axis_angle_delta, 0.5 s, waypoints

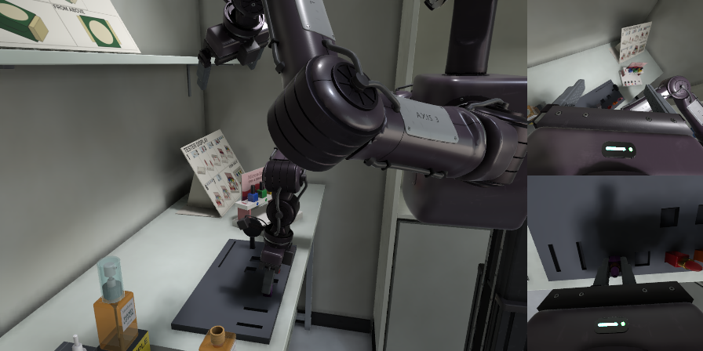R 436 34 41, 17 0 -98, 1 -100 0, 19. L 510 69 544, 43 -66 -62, -63 -71 31, 110. Base. Camera 265 804 559, 22 -93 -29, -97 -23 0

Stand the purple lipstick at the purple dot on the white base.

right position: 0.1 -0.2 2.3; rotation: 0.12 -0.90 -0.42 0.1; gripper: 1.3
left position: 0.0 0.0 0.0; rotation: 0.43 -0.90 0.08 0.1
base: 0.0 0.0 0.0
